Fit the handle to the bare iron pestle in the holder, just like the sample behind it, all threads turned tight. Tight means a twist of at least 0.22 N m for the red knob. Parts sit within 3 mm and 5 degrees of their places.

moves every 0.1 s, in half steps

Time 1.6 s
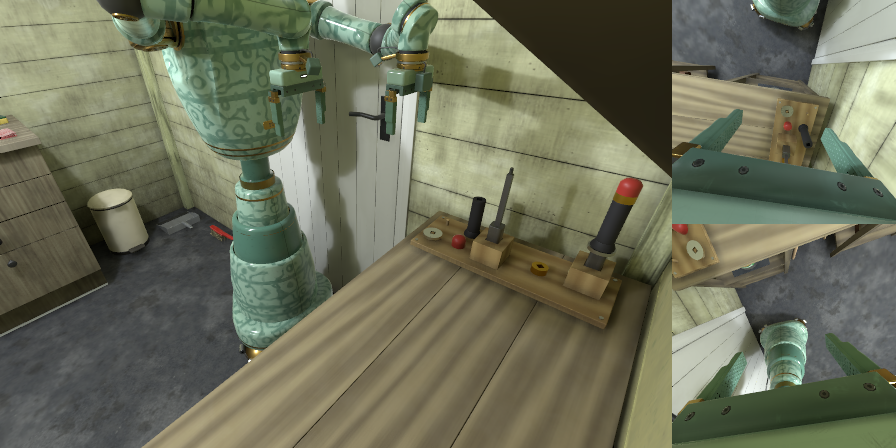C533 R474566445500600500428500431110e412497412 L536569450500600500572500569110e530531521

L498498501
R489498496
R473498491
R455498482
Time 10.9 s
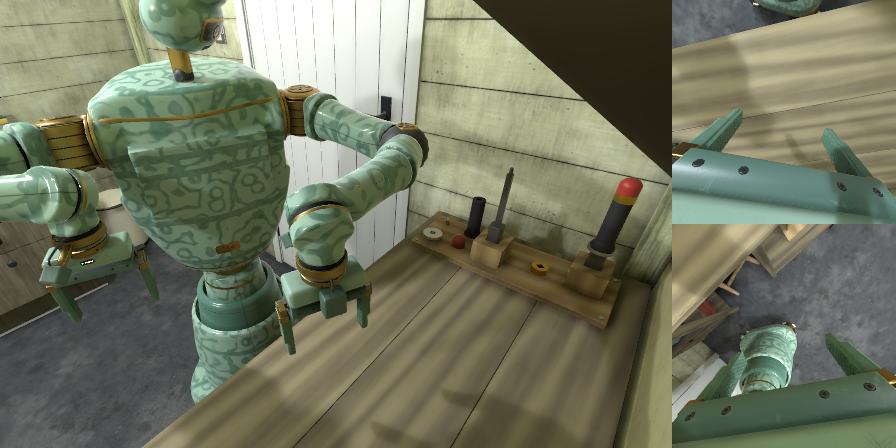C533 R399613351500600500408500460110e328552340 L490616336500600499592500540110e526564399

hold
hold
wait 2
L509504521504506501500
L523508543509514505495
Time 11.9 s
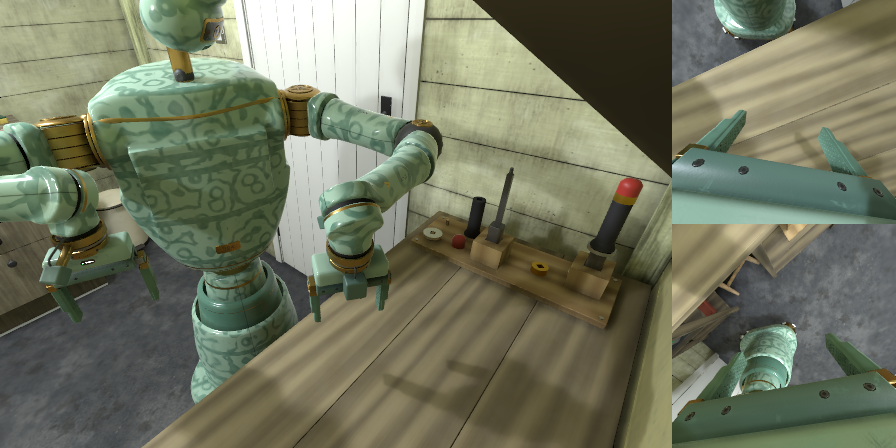C533 R399613351500600500408500460110e328552340 L499618351498599511598500521100e536565410

L558512603529544502500
L560508604530546500497
L560506604530546498500
L562506602531548493496
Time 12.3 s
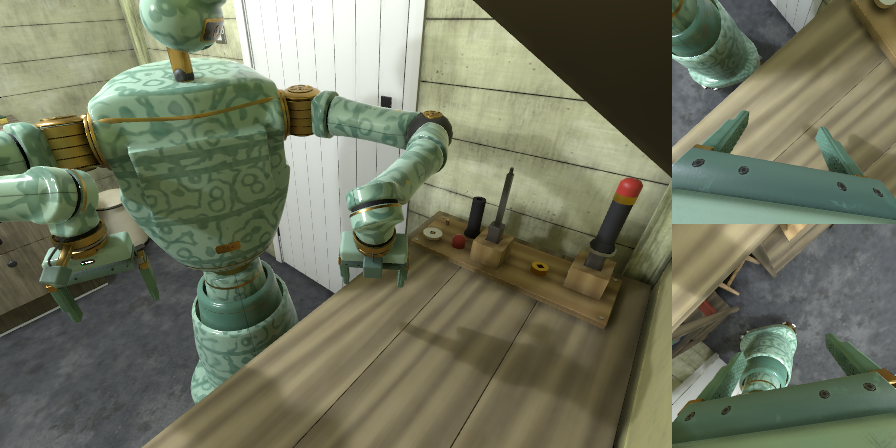C533 R399613351500600500408500460110e328552340 L513621376506594533599500484093e543564422

L561506600531548491500
L563504598529548490496e518466542
L565506598526548486500e516460542
L565508598526548484497e515472544
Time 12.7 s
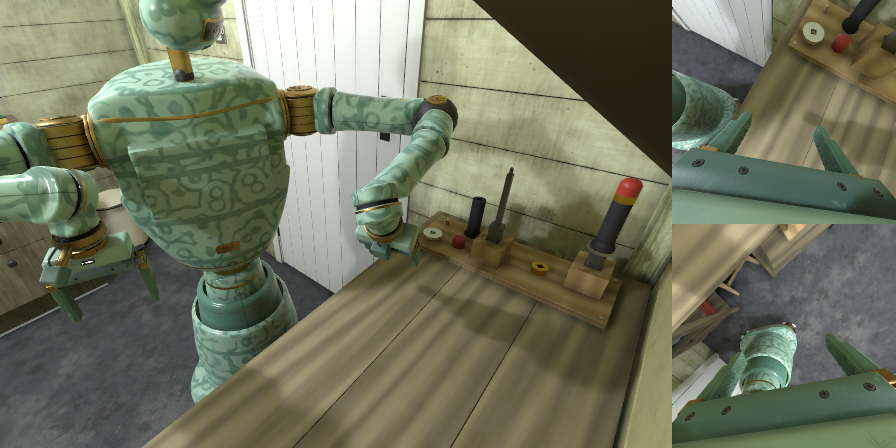C533 R399613351500600500408500460110e328552340 L525623394524586545589499454085e548558432

L567512595526546482500
L568512593521544481496
L566516589517544481500
L566520589515544482496
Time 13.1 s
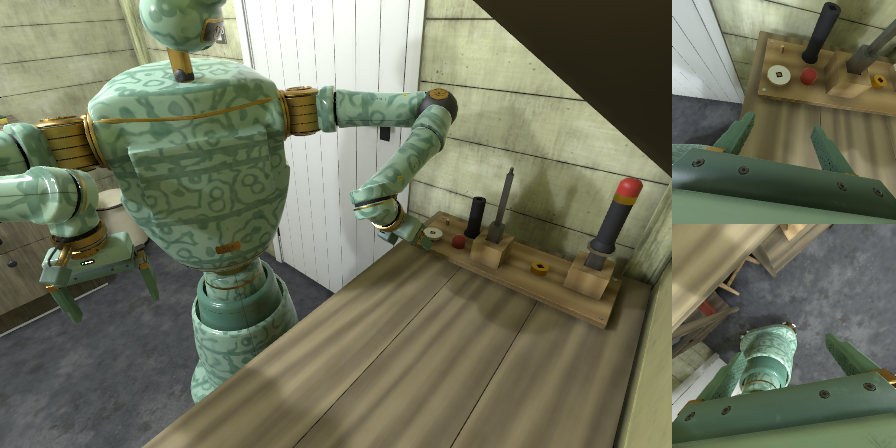C533 R399613351500600500408500460110e328552340 L539625415550574545568499426078e551559447

L565524585514540482500
L562524580510538482500
L555522571506532489500
L546518562503524495497
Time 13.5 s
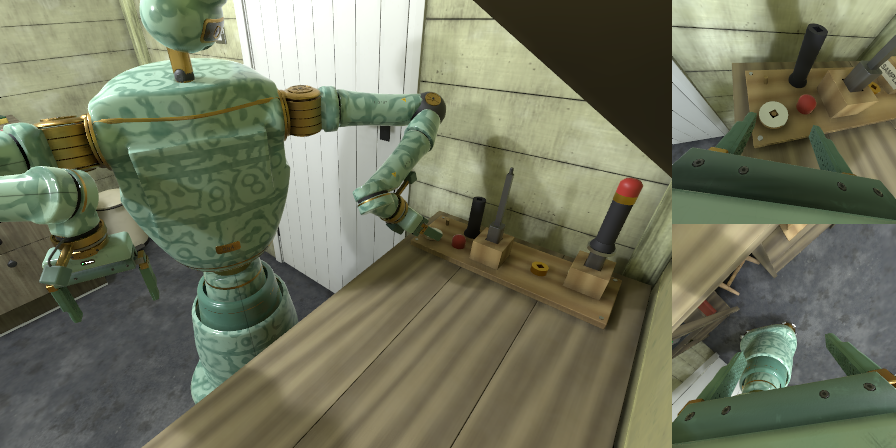C533 R399613351500600500408500460110e328552340 L554631434571562532541500409074e551565471

L532512542500516498500
L520508525500512498500
R500500500
hold
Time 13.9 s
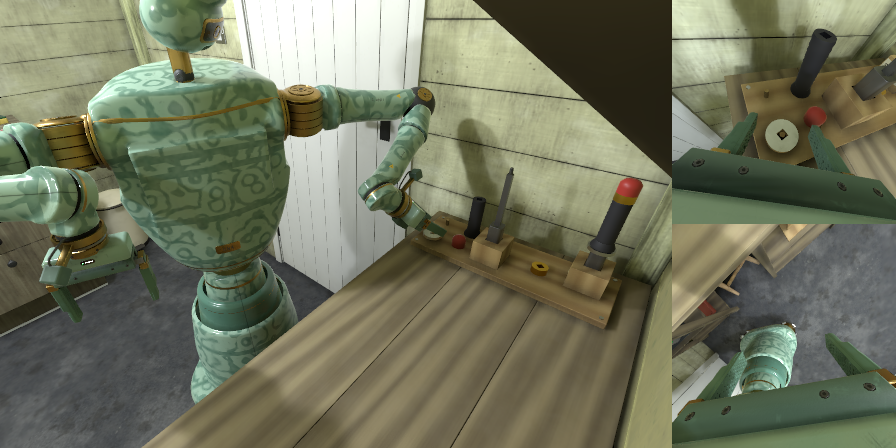C533 R399613351500600500408500460110e328552340 L559633440575561526533499406071e548565482

L500500502
hold
hold
hold
L500508500498500500500
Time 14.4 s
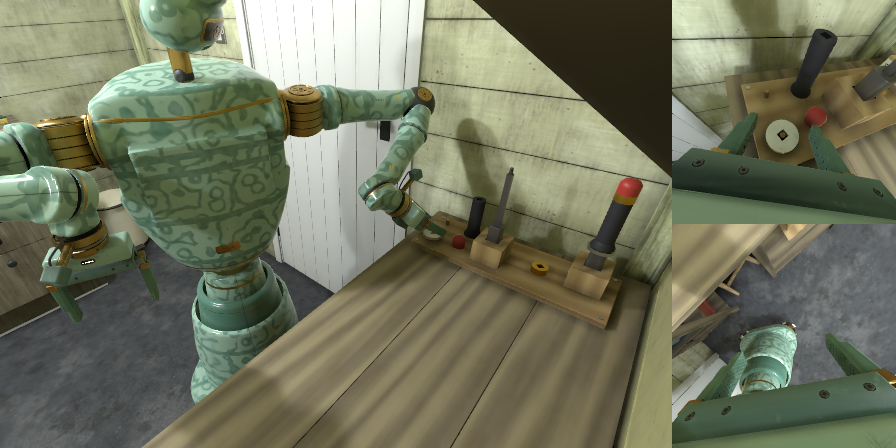C533 R399613351500600500408500460110e328552340 L559634440575561526533500406071e548565482

L502520498
L502524498
L502522498500500502500
L500518500
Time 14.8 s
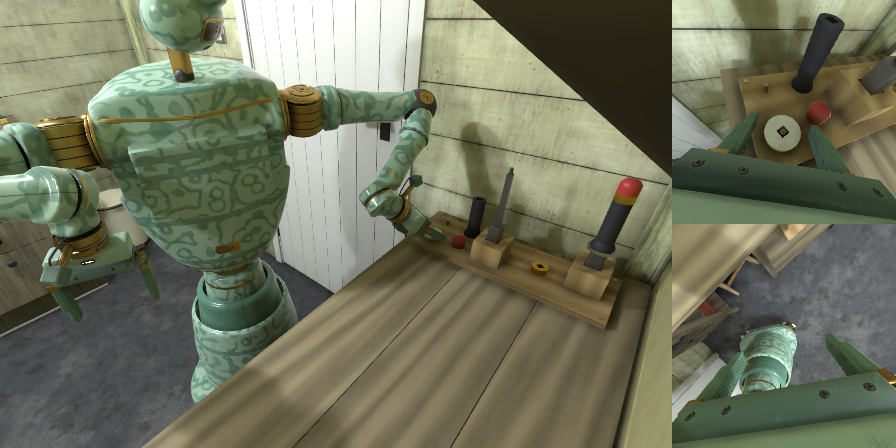C533 R399613351500600500408500460110e328552340 L559638440574562525533499406071e549566480

L500516500
L500508500
hold
hold
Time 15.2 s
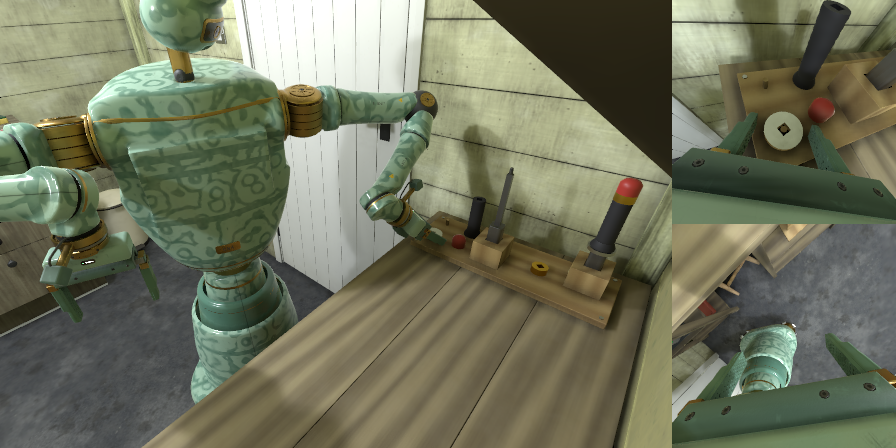C533 R399613351500600500408500460110e328552340 L559640440574562525533499406071e549566479

L498500500498500500466
L500500500
hold
hold
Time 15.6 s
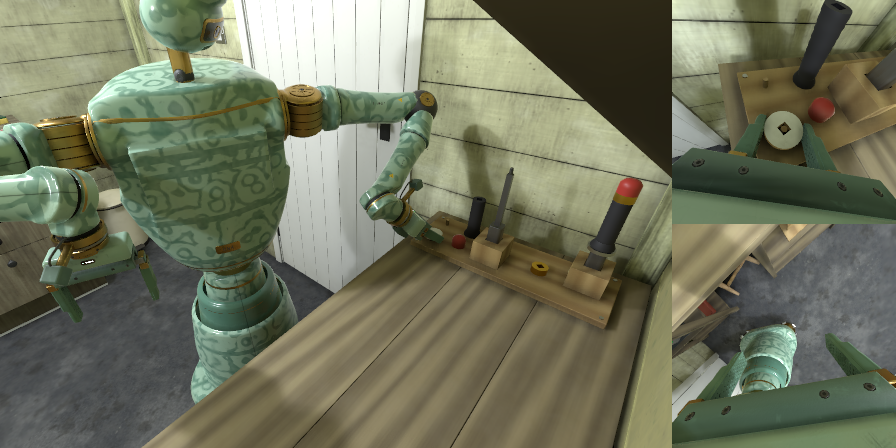C533 R399613351500600500408500460110e328552340 L559641440574563525533499406049e549566479

L500486500500502500500
L500466500
L509442493500506500500
L522424483500514500500
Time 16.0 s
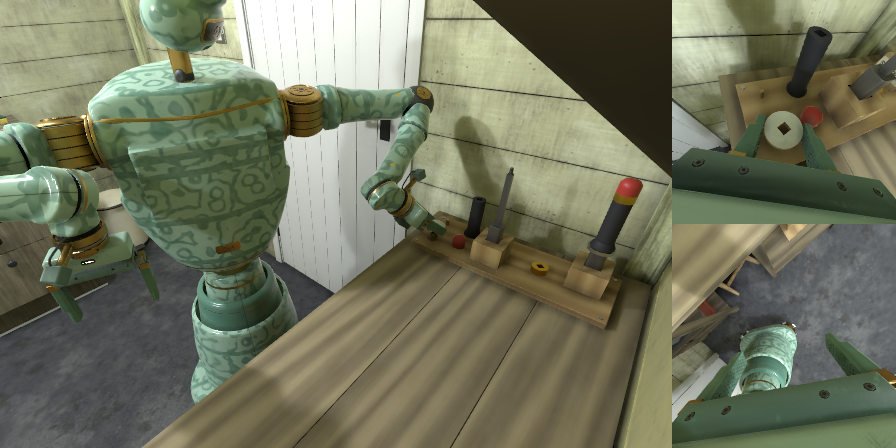C533 R399613351500600500408500460110e328552340 L561632439575563522529499404049e547564484

L532412473500518498500
L540406468500518498500
L541402466500518498500
L537400466500518498500
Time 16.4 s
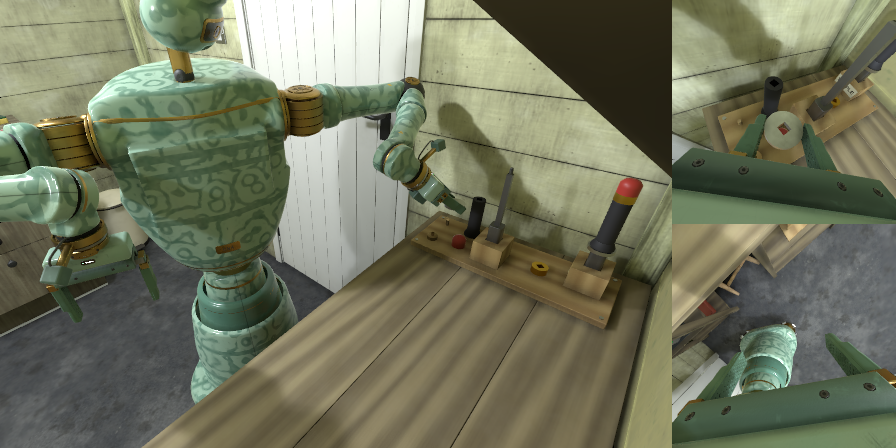C533 R399613351500600500408500460110e328552340 L568614432577563513518499402049e543561494

L536398466500518498500e492504517
L536400466500516500500
L539402466500516500500
L543404463500518498500
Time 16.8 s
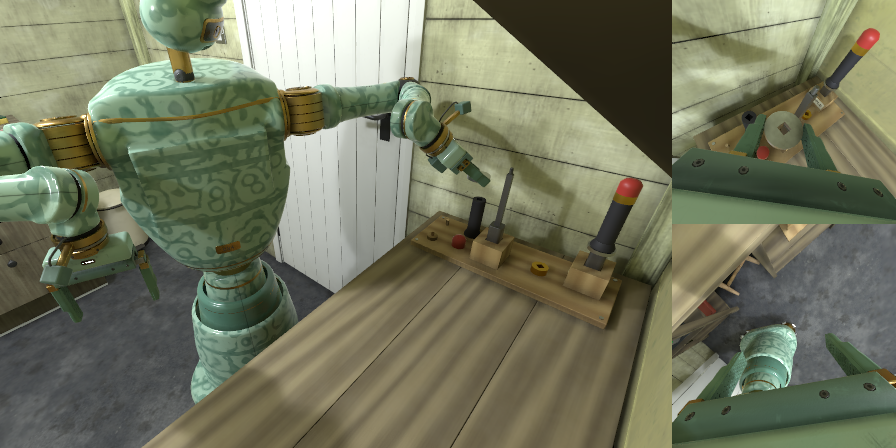C533 R399613351500600500408500460110e328552340 L576592425578563503505499400049e542561496

L550426466500514498500
L556456471
L553482478
L538496486
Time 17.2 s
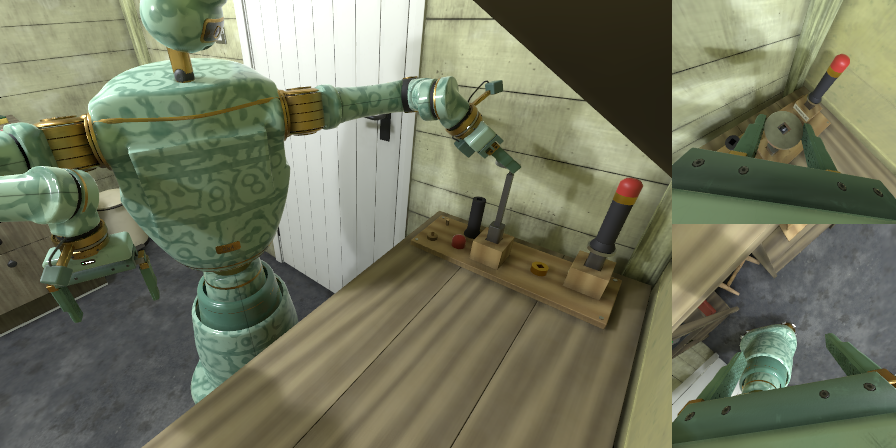C533 R399613351500600500408500460110e328552340 L589581418578563499499499400049e545560491

L521502493
hold
hold
hold
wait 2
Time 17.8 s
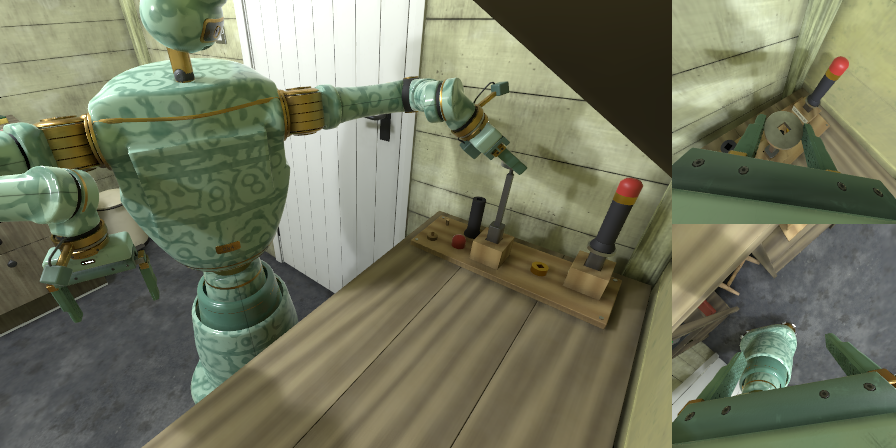C533 R399613351500600500408500460110e328552340 L591581418578562499499499400049e545560490

L500498500
L500500500
L498510502500500498500
L496520503
L498524502
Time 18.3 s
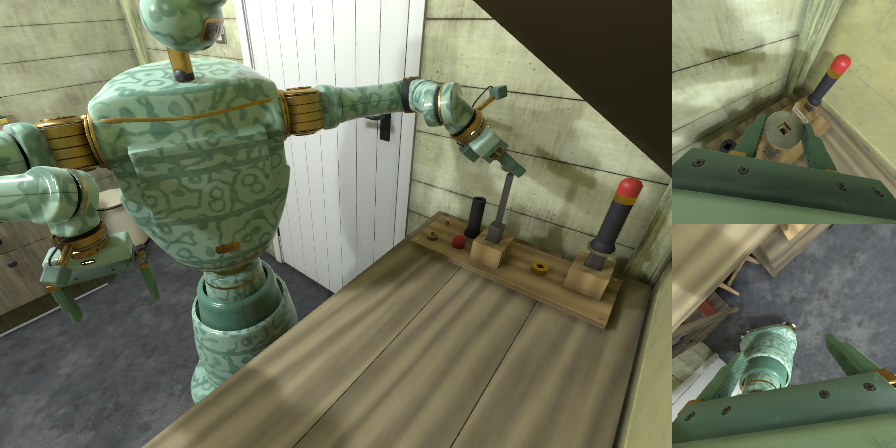C533 R399613351500600500408500460110e328552340 L590583418579561499499499400049e545560491

L500524500
L500524500
L498528502
L498542502
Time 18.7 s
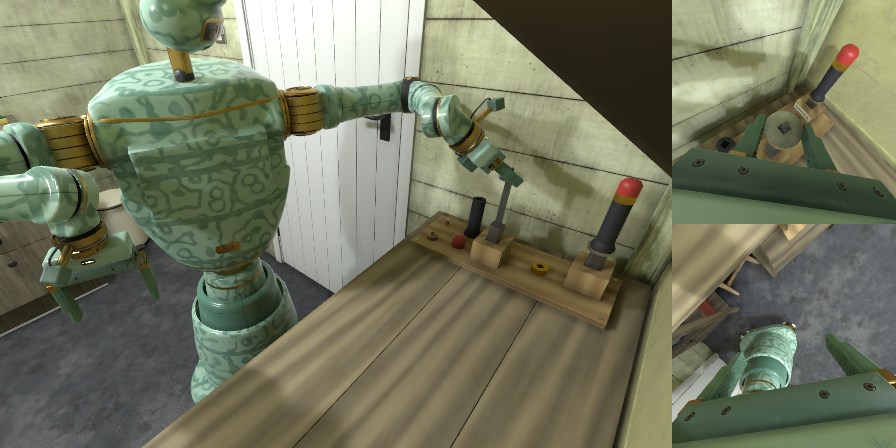C533 R399613351500600500408500460110e328552340 L591588418579561499499499400049e544560491

L498560500
L500580500
L500590502
L498586502
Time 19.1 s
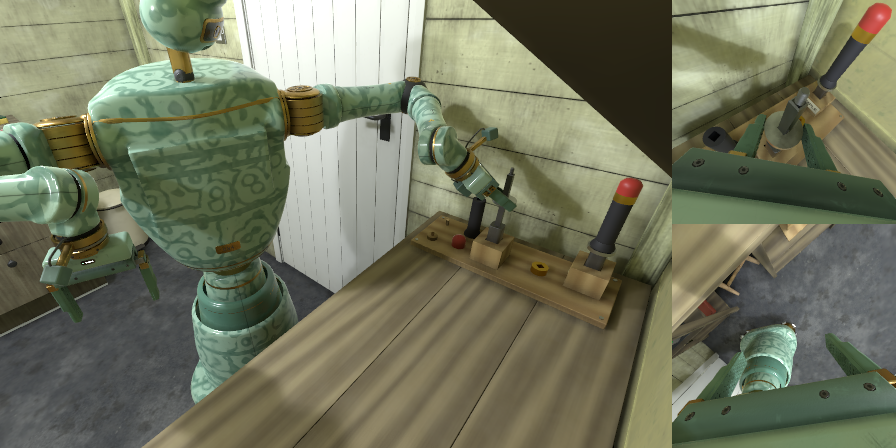C533 R399613351500600500408500460110e328552340 L591603418579561499499499400049e545561491

L498574502
L498552502
L500532500500500500523
L500514500
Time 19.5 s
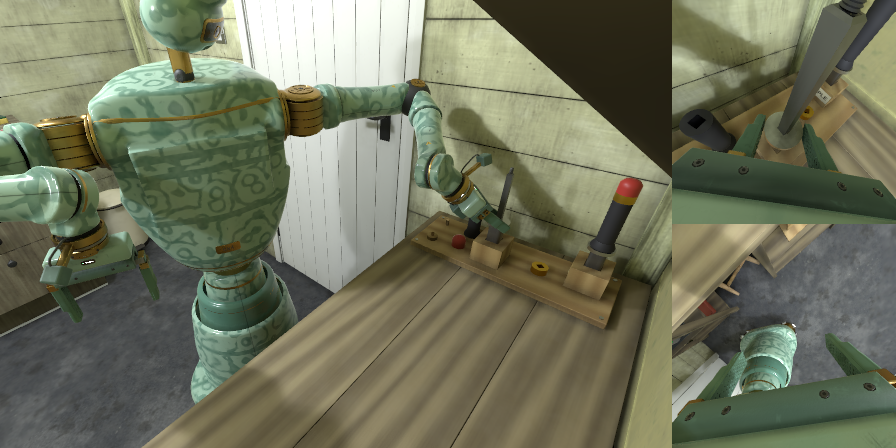C533 R399613351500600500408500460110e328552340 L591618418579561498499499400065e546561488

hold
hold
hold
hold
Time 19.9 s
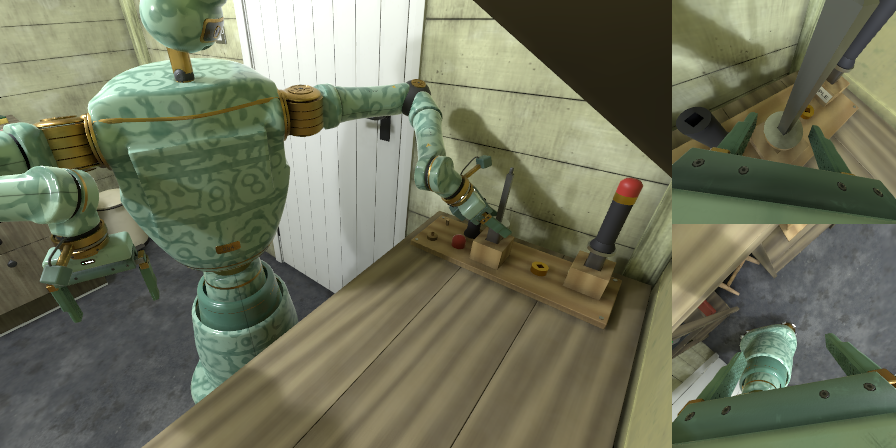C533 R399613351500600500408500460110e328552340 L591619418579562498499499400072e546562488

hold
hold
L498498502
hold
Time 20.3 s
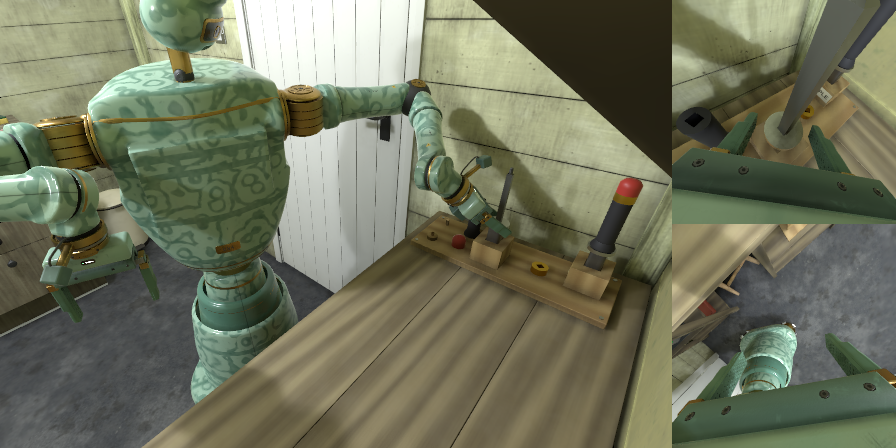C533 R399613351500600500408500460110e328552340 L591619418579562498499499400072e546561488

L500498500
L500498500
hold
L496498501500502500497
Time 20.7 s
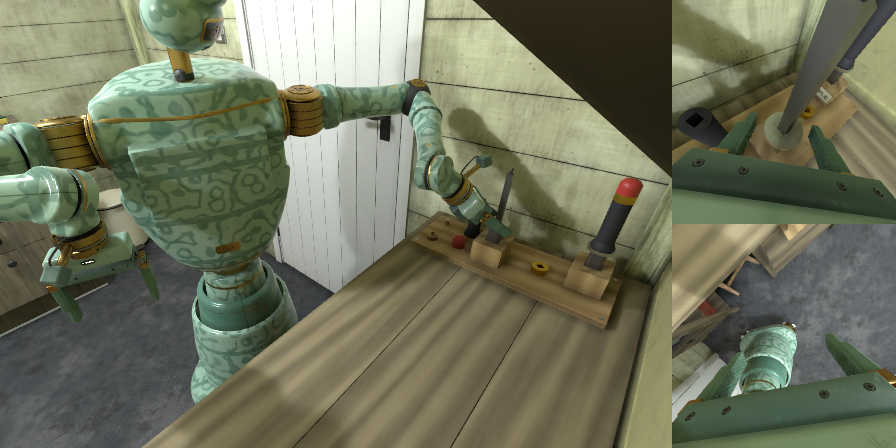C533 R399613351500600500408500460110e328552340 L591619418579562498499499400072e546561488

L484490502501506504497
L472478504501510508500
L462468516502518514500
L458460530503526520494
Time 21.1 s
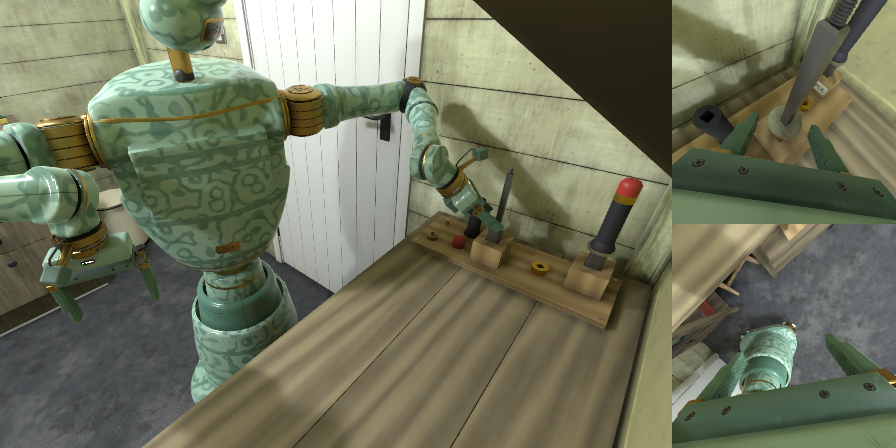C533 R399613351500600500408500460110e328552340 L585615419575566493491500400069e543560494

L473458550504534526500
L497464565506538529496e429496595
L519478572509538531500e438502572
L528496567510536529497
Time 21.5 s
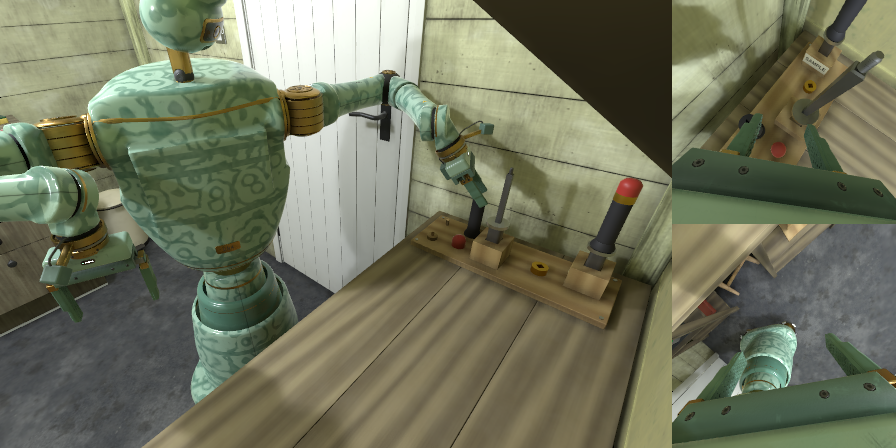C533 R399613352500600500408500460110e328552340 L583608432556581479465500406059e530559512

L524510553509530523500
L516520538509522519500
L505522523508512515500
L498518516507504509500
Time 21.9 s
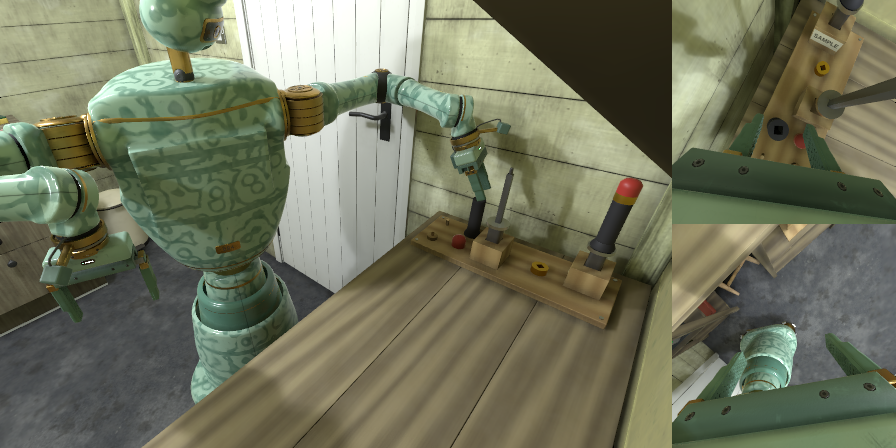C533 R399613352500600500408500460110e328552340 L587611441540589476450499413056e527559515

L497510508505502505500
hold
hold
hold
hold
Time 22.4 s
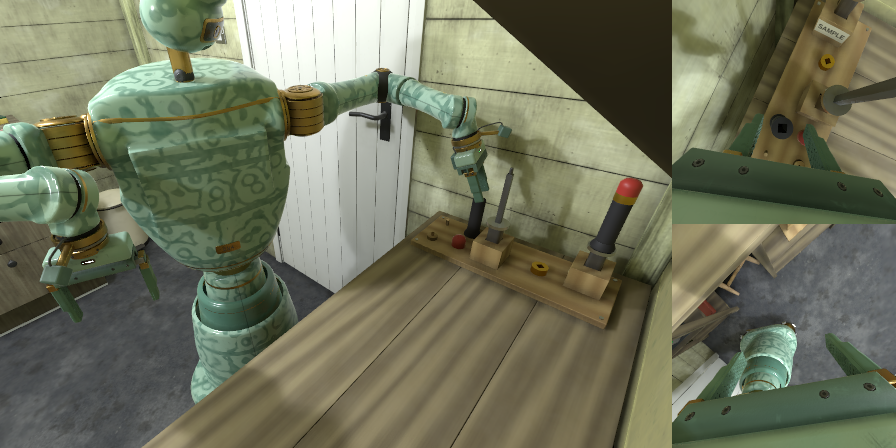C533 R399613351500600500408500460110e328552340 L587613442536591478449500414056e527558515

L500512502500498498500
L500526502
L498532500
L498530500e502510498
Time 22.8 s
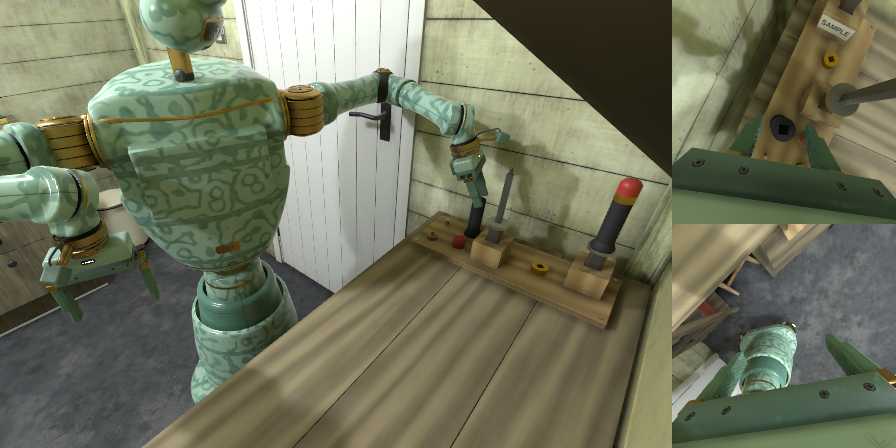C533 R399613351500600500408500460110e328552340 L587616442537590479450500413056e527558515

L500530500
L500528502
L498526502500498500500
L498522500
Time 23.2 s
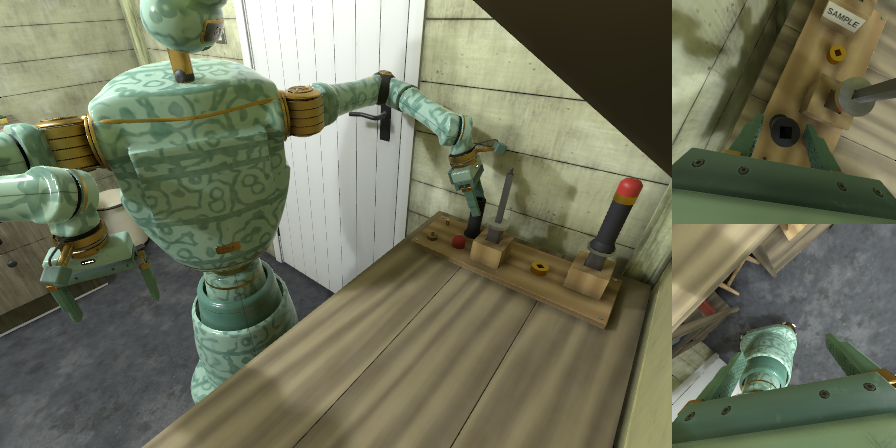C533 R399613352500600500408500460110e328552340 L587624442537590479450500413056e528560514

L500514500
hold
hold
L498498500500500500465
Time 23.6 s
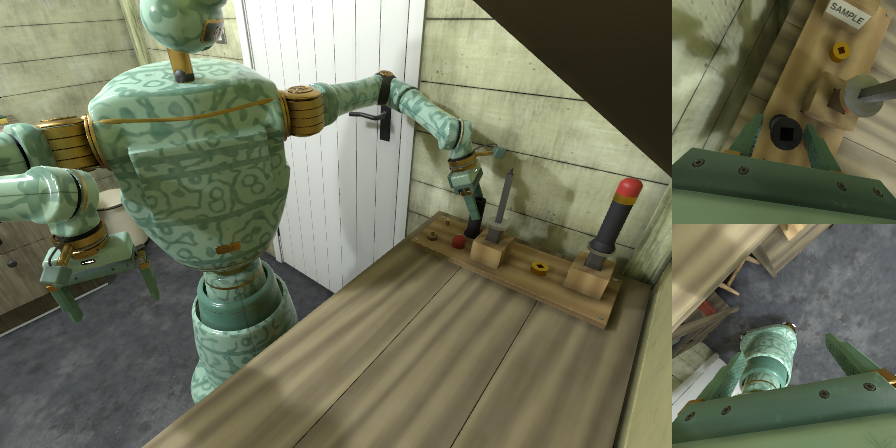C533 R399613351500600500408500460110e328552340 L587626442537590479451500413056e528560514

hold
hold
hold
hold
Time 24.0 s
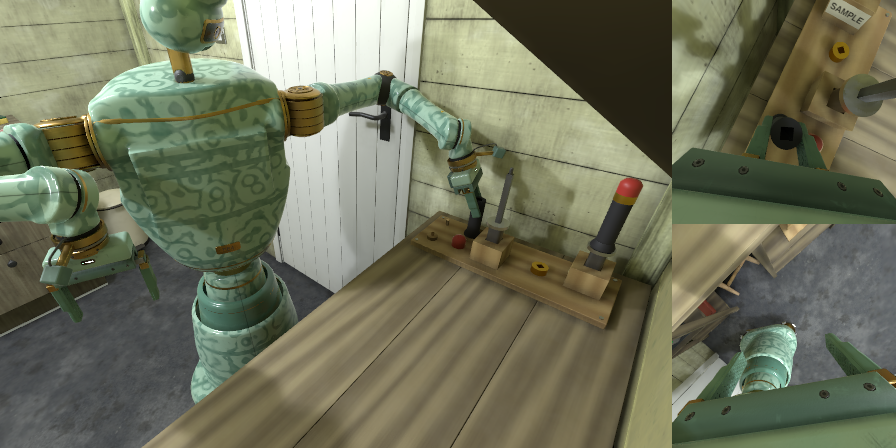C533 R399613351500600500408500460110e328552340 L587626442537590479451500413032e528560514

Le502488498
L500498502e503474495
Le505470493
Le505468493
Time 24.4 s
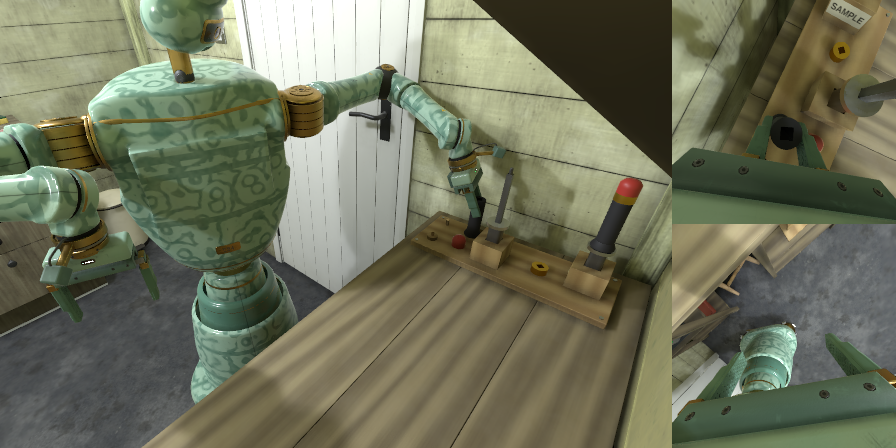C533 R399613351500600500408500460110e328552340 L587626442537590479450500413032e529556513

L500496500e505468493
L500478500e499468496
L500458500
L500436498500492498500
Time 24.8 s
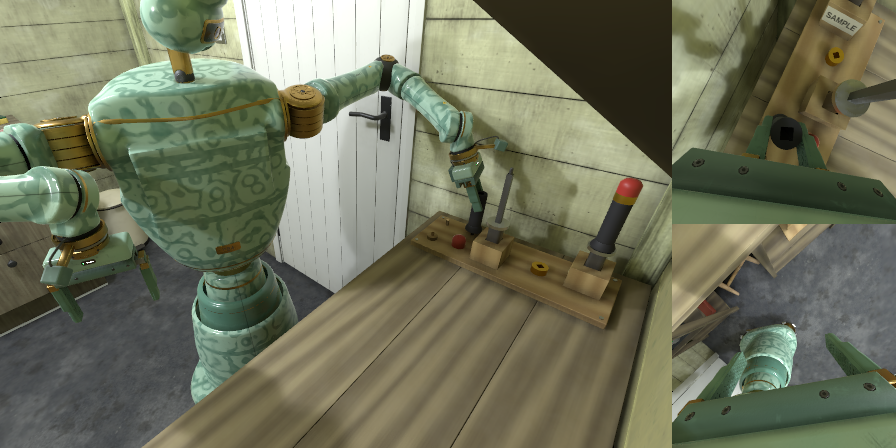C533 R399613351500600500408500460110e328552340 L587621442537590479450500413032e529549512

L500418498500480498500
L499412492500470500500
L500412486500466500500e514484482
L501412480500464500500e521490477
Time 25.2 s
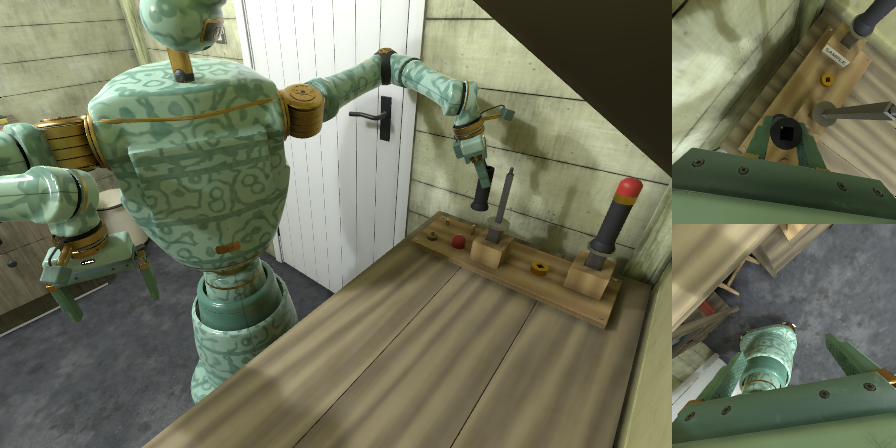C533 R399613351500600500408500460110e328552340 L587600440542590488472500404032e529545511

L503408479500462500500e526492470
L501406480500462500500
L501408480500462500500
L501412480500462500500
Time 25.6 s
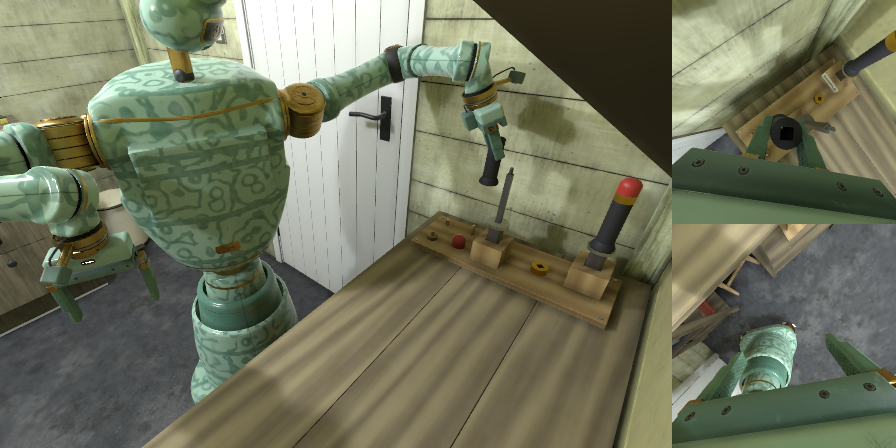C533 R399613351500600500408500460110e328552340 L587580435543590500501500400032e535542503

L501416480500462498500
L503426477500464498500
L503438477500466500500e528488441
L505452477500466500500e516468445
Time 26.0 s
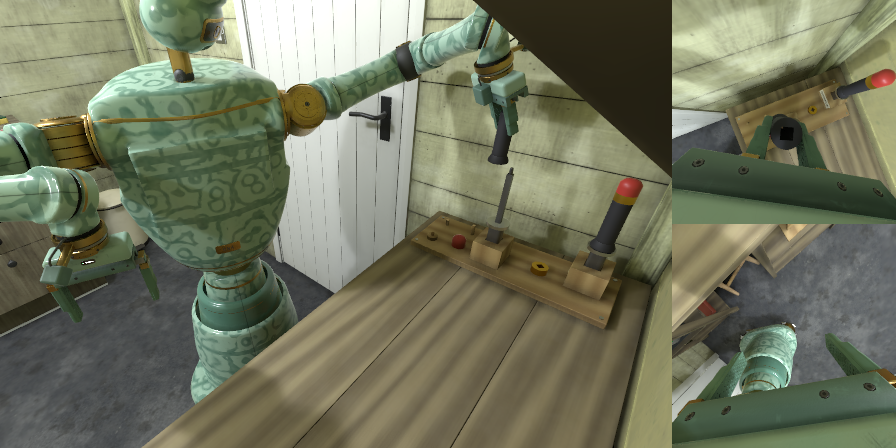C533 R399613351500600500408500460110e328552340 L588566431541591512528500404032e542539491

L506462473500464498500e501438449
L503476467500462498500
L502490461498464498500
L505500463498468498500
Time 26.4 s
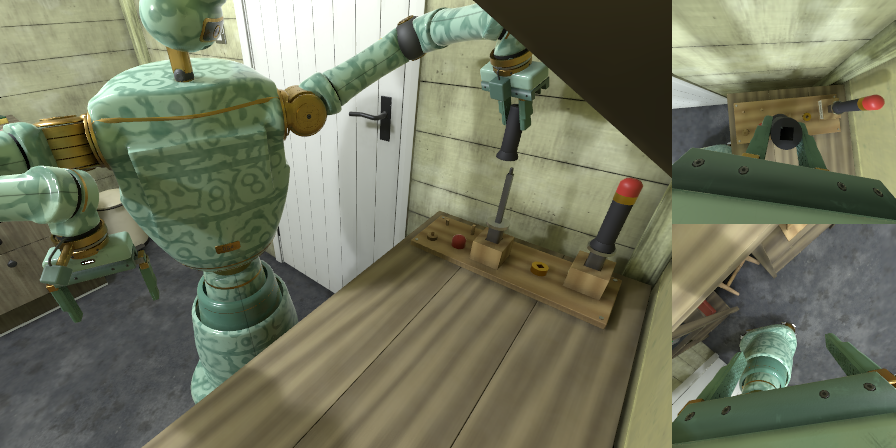C533 R399613351500600500408500460110e328552340 L589562425537590522550500414032e541525479

L505506467498472498500
L504506475500480498500
L502502484500486500500
hold
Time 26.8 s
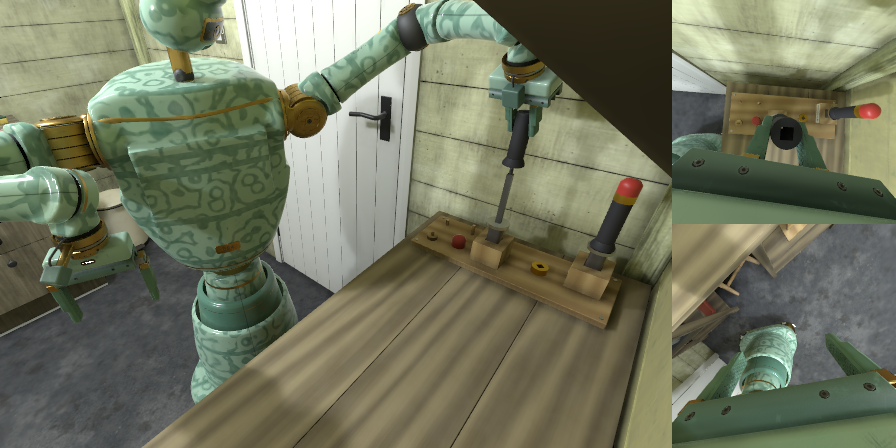C533 R399613351500600500408500460110e328552340 L590564419533590527564500423032e540519469

L500498500
hold
L500498500
hold
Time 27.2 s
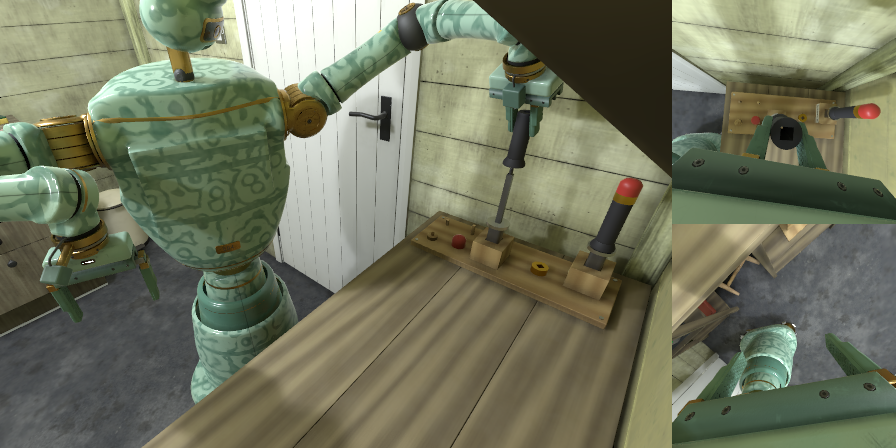C533 R399613351500600500408500460110e328552340 L590564419533590527564500424032e540519469

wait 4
L498498502
hold
L498500502
hold
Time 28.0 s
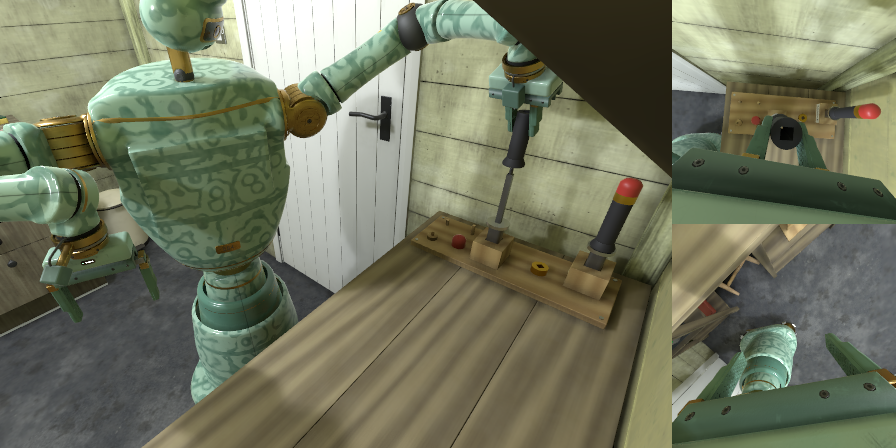C533 R399613351500600500408500460110e328552340 L590564419533590527564500424032e540519469

hold
L501510504498496500500
L501522506
L501526504
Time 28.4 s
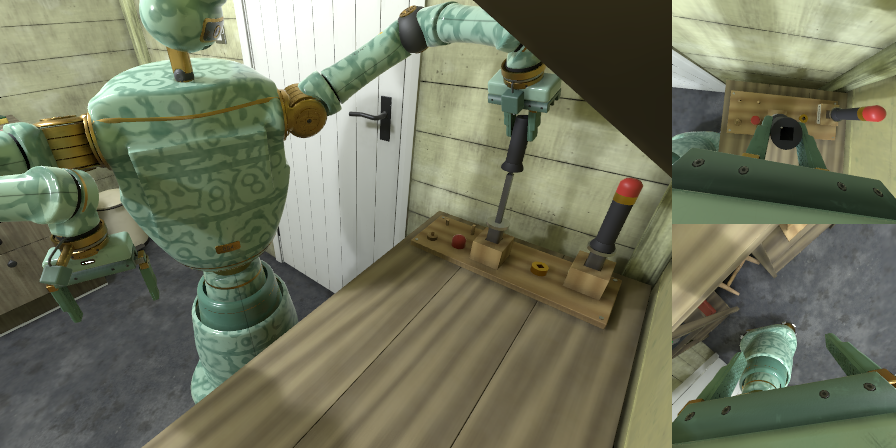C533 R399613351500600500408500460110e328552340 L590566420532591527566499425032e540520470

L498522502
L498522502
L500526500
L500538500
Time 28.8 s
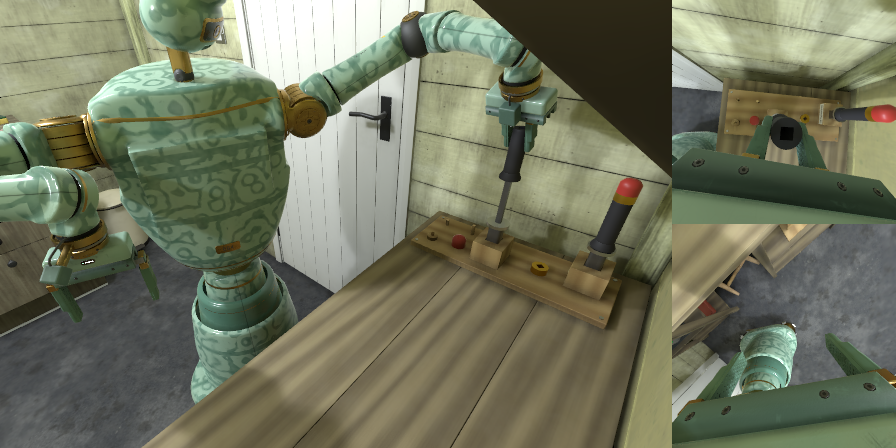C533 R399613351500600500408500460110e328552340 L590573420532591527566499425032e542523470

L500552502e515534508
L500574502
L500588500
L498586500
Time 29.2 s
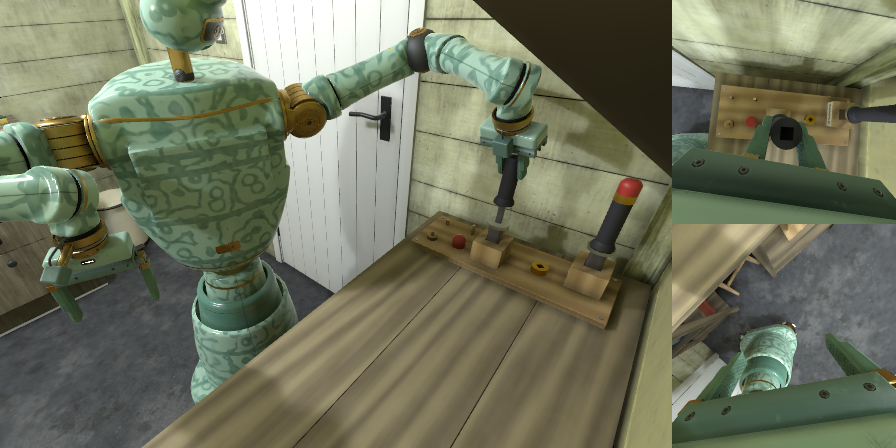C533 R399613351500600500408500460110e328552340 L590590420532591527566499425032e545531471

L498574500
L498554502
L500534502498498500523
L500514500
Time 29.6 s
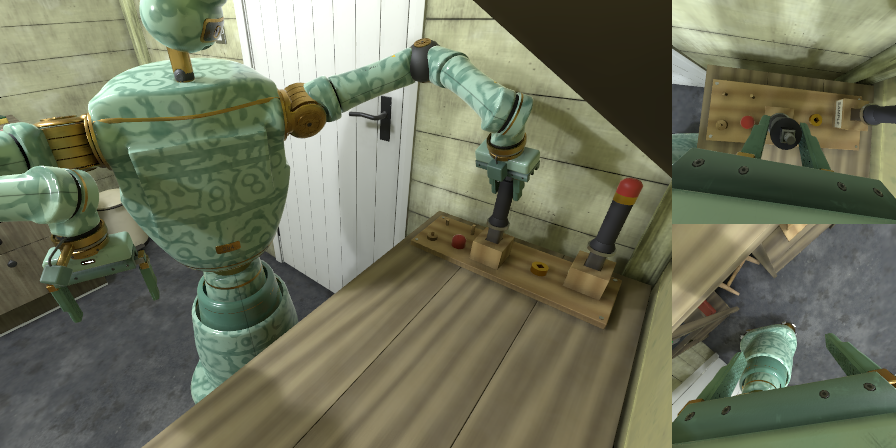C533 R399613351500600500408500460110e328552340 L590600420532591527566499425053e547536471

L498504500500500500500
hold
hold
hold
L493480495
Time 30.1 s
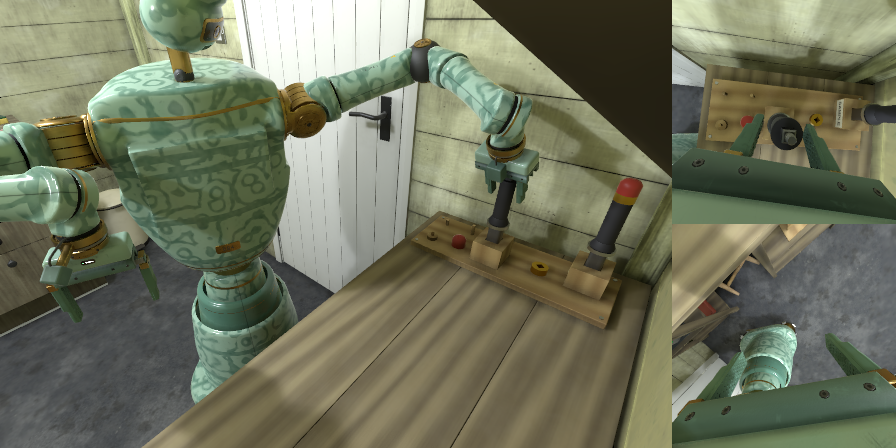C533 R399613351500600500408500460110e328552340 L590601420532591527566499425055e547537471

L486466488
L474480475e495480482
L468504464
L478532445500504500500
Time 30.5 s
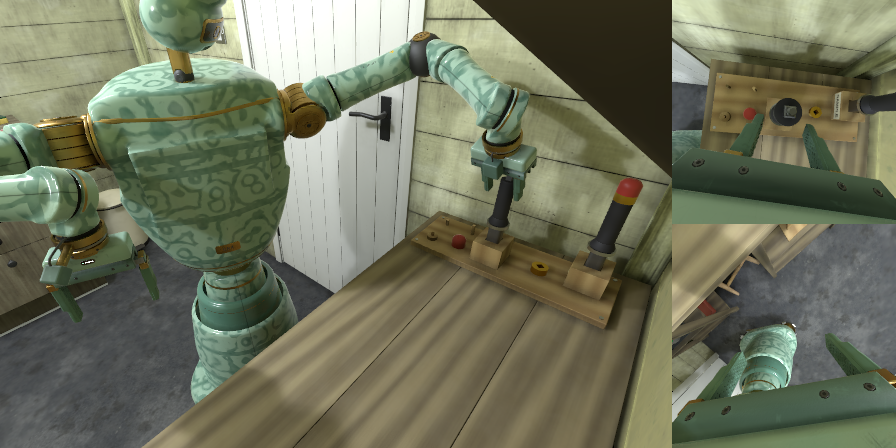C533 R399613352500600500408500460110e328552340 L585597415532591527566499425055e547532467

L492550428500510500500
L520562430502514498500
L550564442503514493500
L571566463506512489500
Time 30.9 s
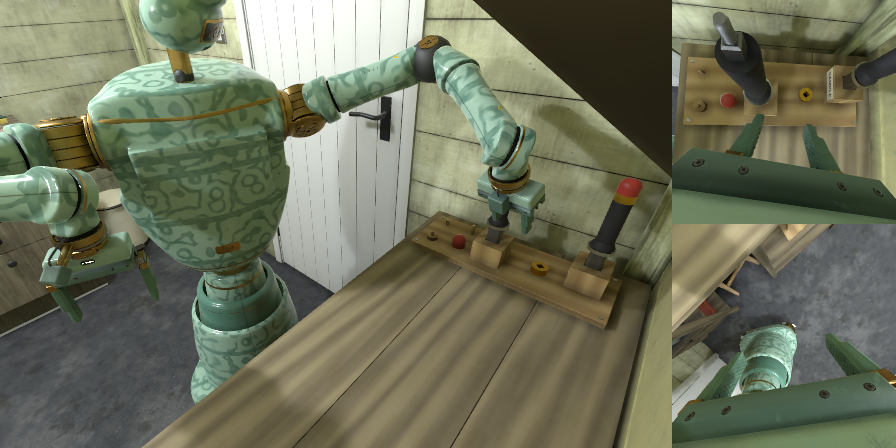C533 R399613351500600500408500460110e328552340 L589610400536589527560500420055e547534449

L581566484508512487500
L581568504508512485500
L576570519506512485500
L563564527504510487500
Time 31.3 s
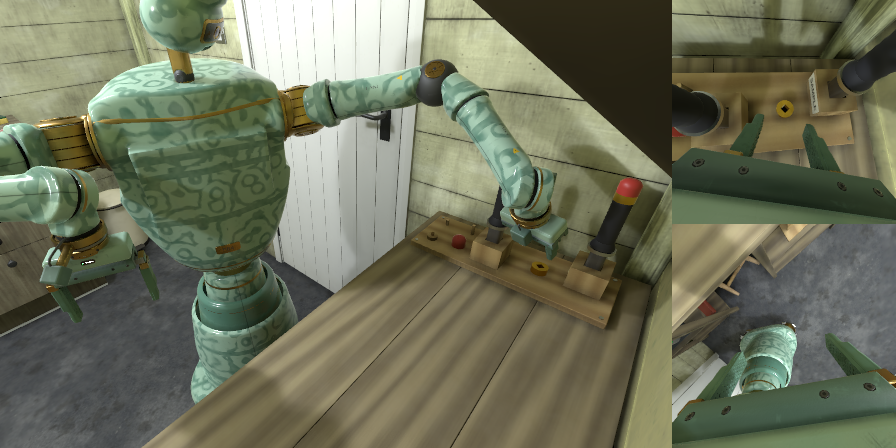C533 R399613351500600500408500460110e328552340 L606625400547583529553500415055e548544439

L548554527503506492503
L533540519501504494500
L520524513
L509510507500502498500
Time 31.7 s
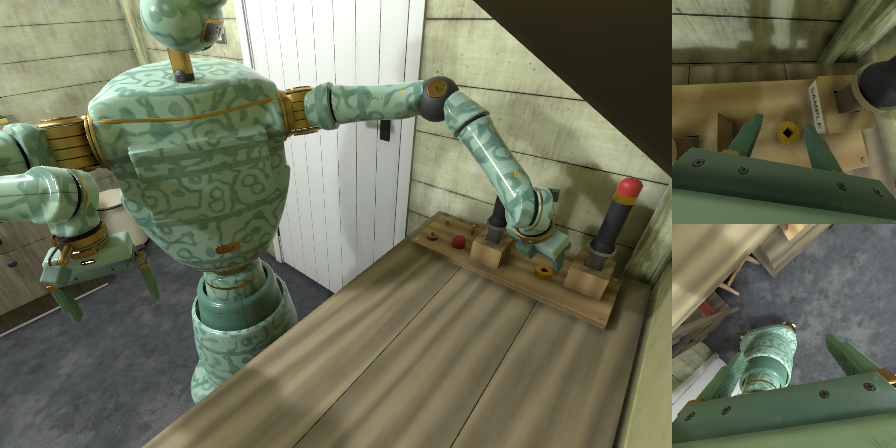C533 R399613351500600500408500460110e328552340 L613634404551581529551499414058e549551437

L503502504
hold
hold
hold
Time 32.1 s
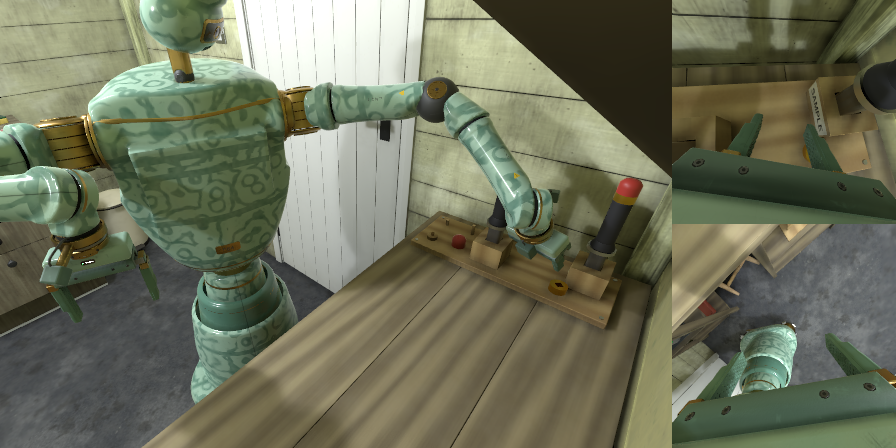C533 R399613351500600500408500460110e328552340 L614635404552581529550499413058e549551437

hold
L486496488499510504500
L474494474497522508500
L482492462494534513500
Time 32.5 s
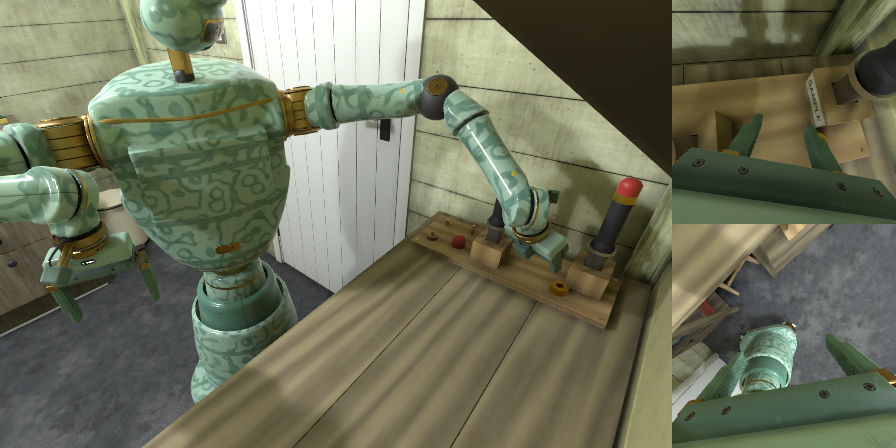C533 R399613351500600500408500460110e328552340 L611634401551583524543500410058e549550439

L499492454494540517500
L518498455495540519500
L528506459496536515500e497516478
L526508470497526510500e494516473
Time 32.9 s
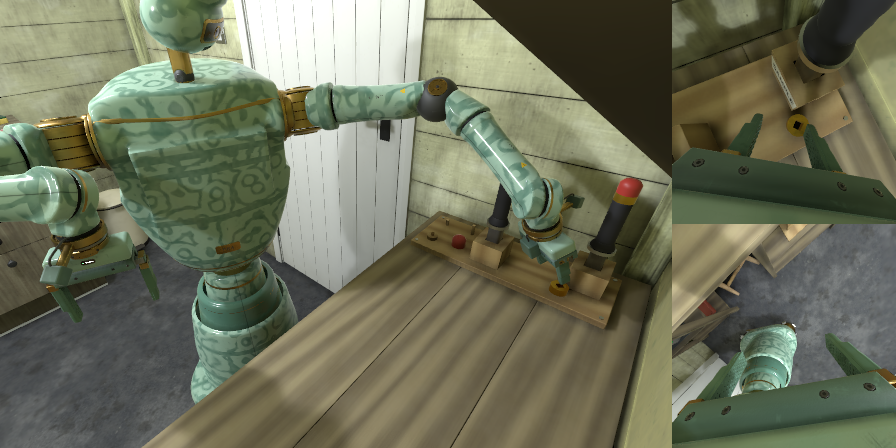C533 R399613351500600500408500460110e328552340 L614634392545589507516500401058e549552439

L515506480497518507500e497512478
L507504491
hold
L498498500500500500500
